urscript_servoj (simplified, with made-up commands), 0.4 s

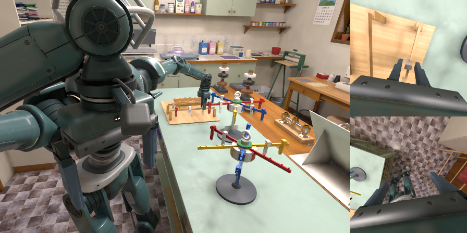R joints 148 70 -111 109 -60 115 -117, 331 -344 1290, -1 0 -100, -35 -94 0, 110. L joints 75 95 -117 41 -55 65 -27, 150 794 933, 0 0 -100, 59 -81 0, 32. Torso joints 488. Base. Camera 503 -538 1511, -35 83 -44, 92 40 3
right: servoj([2.5776, 1.2181, -1.9418, 1.9080, -1.0386, 2.0052, -2.0376])
right: rq_move(0)
left: servoj([1.3072, 1.6591, -2.0464, 0.7079, -0.9555, 1.1339, -0.4702])
left: rq_move(180)
set_torso([0.488])
set_base([0.000, 0.000, 0.0000])

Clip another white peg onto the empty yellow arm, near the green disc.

left: servoj([1.3071, 1.6583, -2.0471, 0.7070, -0.9542, 1.1340, -0.4706])
left: rq_move(254)
